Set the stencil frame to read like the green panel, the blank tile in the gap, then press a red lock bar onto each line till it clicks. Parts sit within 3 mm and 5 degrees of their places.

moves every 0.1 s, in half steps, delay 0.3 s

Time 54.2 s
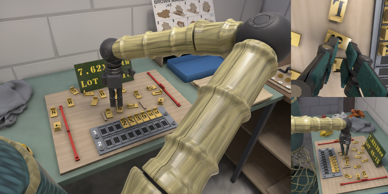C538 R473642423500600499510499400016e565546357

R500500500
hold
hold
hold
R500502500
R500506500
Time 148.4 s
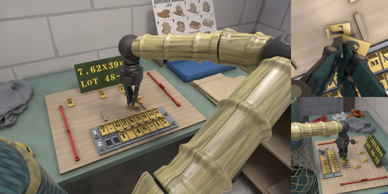C538 R488638418500600501595500468005e579550345

R443502397498560501500e475456494
R456510421498546501500e475466500
R469518445498532501500e480480505
R483518471498518500500e487494509
R495514488e494502509
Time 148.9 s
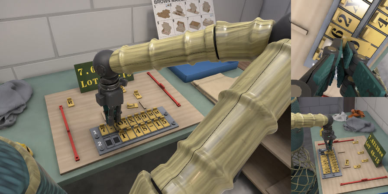C538 R472638387500600501558501419005e574537340

R499506498e501500502
hold
hold
hold
hold
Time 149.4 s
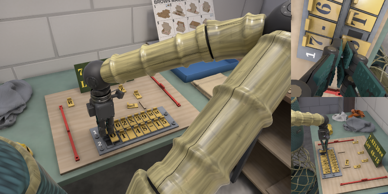C538 R468642379500600500545500411005e571535342

R503504503
R507508504500502500500
R511512507
R511514507
R507512504
R502508500
R500506500
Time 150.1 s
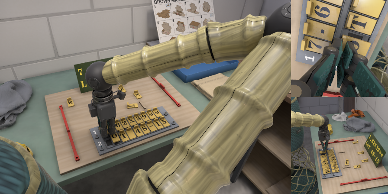C538 R470643380500600500544500410005e572536342

R498508500
R498506500
R500504502
R500502502
hold
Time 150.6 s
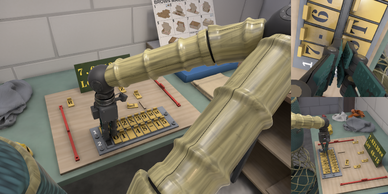C538 R471646380500600500544500410005e572537343

hold
R498500501502500500510
hold
hold
hold
R500496498
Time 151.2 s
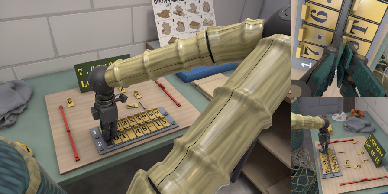C538 R471647381500600500544500410008e572537343

R500490500
R500482502500498500500
R501476504498496500500e506500491
R506478518498484500500e514510495
R514490543500464500500
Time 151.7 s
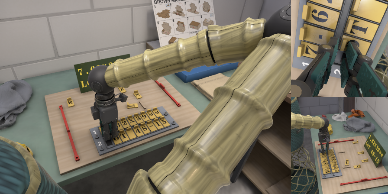C538 R471646381500600500544500410016e572537342

R520498567500444500500
R527500583500430500500e514540518
R531500590500424500500e513546522
R532502595500420500500e508546525
R531502597500418500500e502542525
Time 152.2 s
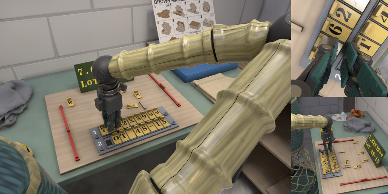C538 R473642390500600500566500425016e575540342

R529500590502422499500e498536524
R525498582502430499500e496532526
R518500558502450500500
R510500533502472500500
R503500513502488499500
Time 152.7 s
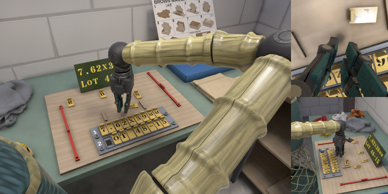C538 R482642416500600499600500491016e577552349

R500500502
hold
R500498500500500500500
hold
R498500500
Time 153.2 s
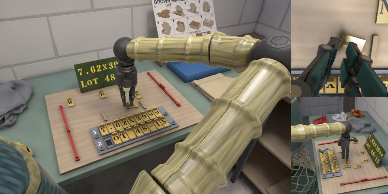C538 R485642424500600500599500516016e576555352

hold
hold
R500502498
R500506498
R500514498
R500522498
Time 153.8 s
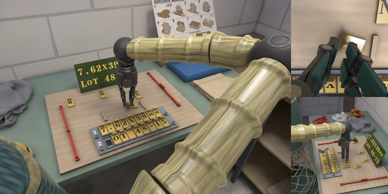C538 R485642424500600500599500516016e576555352

R500526498
R500524498
R498516500
R498508500
Re504508501
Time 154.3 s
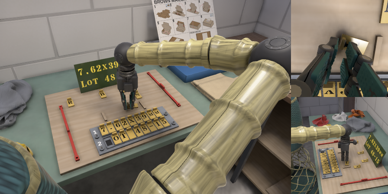C538 R485647424500600500599500516016e576557352

hold
hold
hold
R500500500500500500484
hold
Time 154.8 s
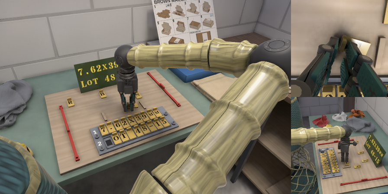C538 R485649424500600500599500516016e576559353

hold
hold
R498498500
R498490500
R499480498
R494462490500506500500
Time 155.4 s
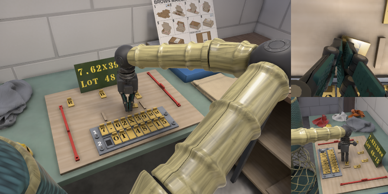C538 R485649424500600500599500516005e576559353

R487448476500518500500
R472456448500542500500e499464479
R456474419500564500500e495462480
R452490405500574500500e490456481
R449496399500576500500e486452482
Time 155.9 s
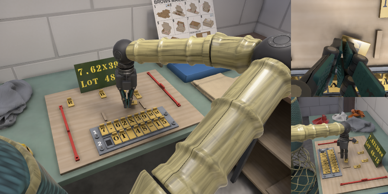C538 R484641421500600500599500510005e576554350

R449498399498578501500e479450484
R449500399498578501500e472448489
R450502403498574501500e467448492
R458510419500562500500e468458498
R468518438500548500500
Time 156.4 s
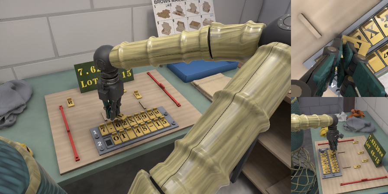C538 R471638396500600501584500445005e573541345

R482518467498528501500
R493514488498510501500
hold
hold
hold
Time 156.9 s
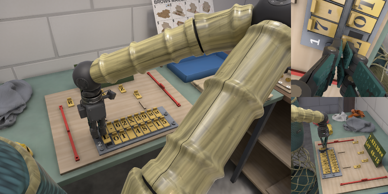C538 R462641376500600500545500411005e565531345

hold
hold
R503504503
R509508506
R513512507
R513514505
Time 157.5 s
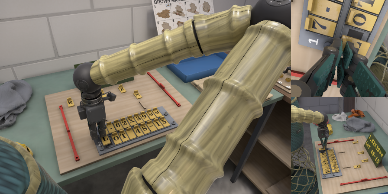C538 R461642376500600500545500411005e565531345

R507512504
R502508500
R498506500
R498508500
R500506500500502500500
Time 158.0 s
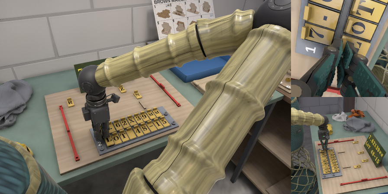C538 R464645377500600500545500411005e567533345

R500504502
hold
hold
hold
R500500502502500500510
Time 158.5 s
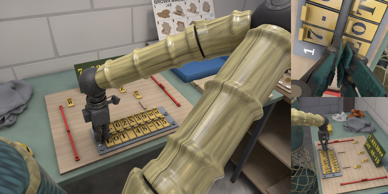C538 R464646377500600499544500410005e566533346

R500500502502500500506
hold
hold
R499496498
R499492498
R498484500
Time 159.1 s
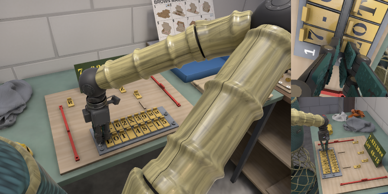C538 R464647378500600500544500410012e566533346

R498476501500502500500e504496493
R488478507500514500500e492490500
R472490512500532500500e467480515
R453496521500552500500e441470529
R435498529500572500500e417460537
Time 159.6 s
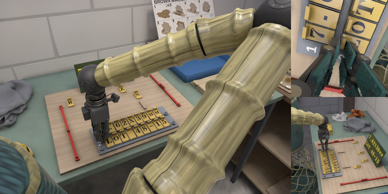C538 R464643377500600500543500410012e567532344

R424500532500586500500e400454539
R419500535500594500500e390452534
R419498535500594500500e388452528
R421498536501594502500e387456521
R428498533501586502500e396460513
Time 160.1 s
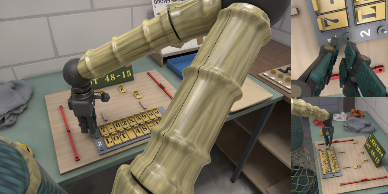C538 R450642384500600500489500401012e548523352

R439498528502572500500e412470507
R456498520502552500500
R475498510500530502500
R491500504500514502500
hold
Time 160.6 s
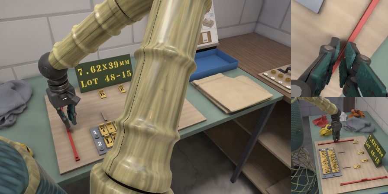C538 R430642393501600500419500441012e519512358

hold
hold
hold
hold
R501502494500500500503
R505506487
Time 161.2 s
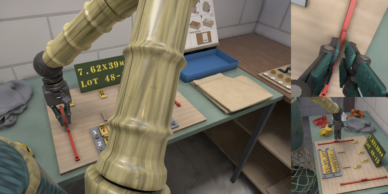C538 R426642394500600500411500454012e514511358

R508514485
R507520487
R504524493
R500524498
R500518500
R500510500
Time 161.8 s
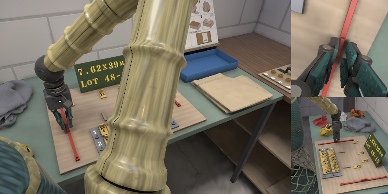C538 R428645392500600500411500454015e514510357

hold
hold
hold
R500500500500500500485
hold
hold
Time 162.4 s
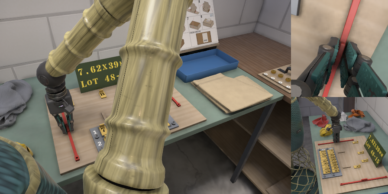C538 R428649391500600500411500454015e512511359

hold
R500494500
R500488500e509500496
R502476499500498500500e518496492
R510460500500492500500e531492483
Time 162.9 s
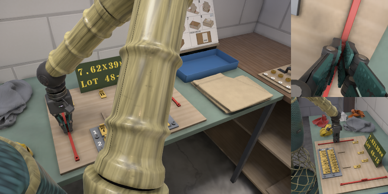C538 R428649391500600500411500454008e512511359

R526456502500482500500e550498480
R547470503500468500500e572514483
R566486506500454500500e590528487
R582496508500444498500e602538488
R589500508500438498500
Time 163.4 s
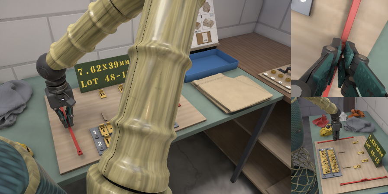C538 R431641392500600500415500447007e519510355

R589500508499436498500
R591500508499438498500e600548472
R591500508500436500500e599552465
R593502507500436500500e595550460
R591500506500436498500e585548457
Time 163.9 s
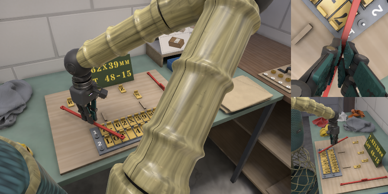C538 R453639394500600500454500411007e547520351

R587500507500438498500e577548455
R584500509500440498500e571546454
R575502506500448498500e558540459
R555506503499460498500e540530471
R532508504499474498500
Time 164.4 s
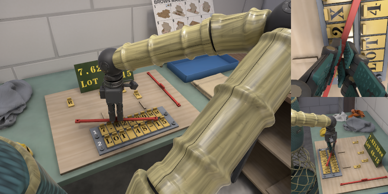C538 R478639396499600500513500401007e573535339

R514506503500488498500
R504504501
R500502498500500500500
hold
hold
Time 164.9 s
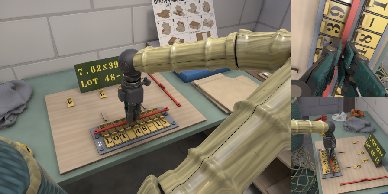C538 R491641397500600500544500410007e583542332

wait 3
R498502500
R496506499
R496508499
R498508500500498500500
R498508500
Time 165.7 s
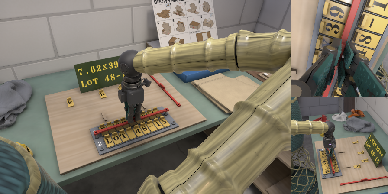C538 R491641397500600500544500410007e583542332

R498510500
R498512500
R498512500
R498506500
R498500500
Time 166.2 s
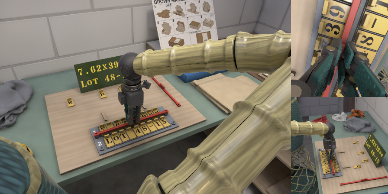C538 R491644397500600500545500411008e583543333

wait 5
R496502499
R496504499
R496510499
R497518497
R497524497
R497532497
R497534497
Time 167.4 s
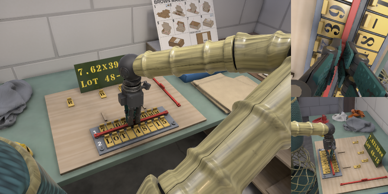C538 R491645397500600500545500411007e583543333

R497534497
hold
hold
hold
R497530497
R497526497
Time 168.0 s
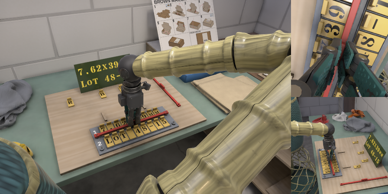C538 R491645397501600501545501411007e583543334

R497516497
R497508497
R497502497
R497500497
hold
hold
R497498497
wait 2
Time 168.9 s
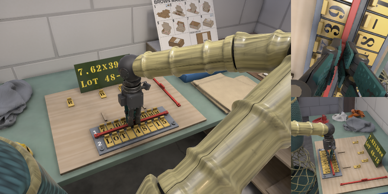C538 R491645397501600501545500411007e582542333

R498498500500500500500
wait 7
R500500500500500500510
R500500500500500500505
hold
hold
R498500500
R498494500
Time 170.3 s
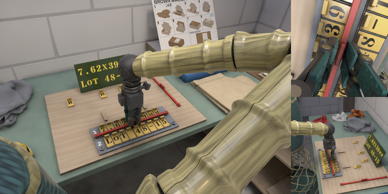C538 R491645397501600501545500411016e582542333

R498486500500502502500
R502474509500508502500
R510468525500516500500
R524476553500534500500e493494504
R537488582500550500500e487500517
